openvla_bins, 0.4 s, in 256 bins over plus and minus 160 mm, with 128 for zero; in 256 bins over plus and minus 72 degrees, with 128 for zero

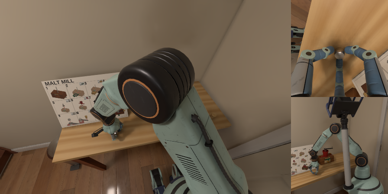R -181 214 653, 1 64 77, -19 -76 63, 28, tips 0 -22 146, 19 11 146, -19 11 146. Base. Camera 1458, 0 -63 -77

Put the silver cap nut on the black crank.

128 129 129 128 128 128 45 128 131 129 127 127 128 127 129 128 128 128 128
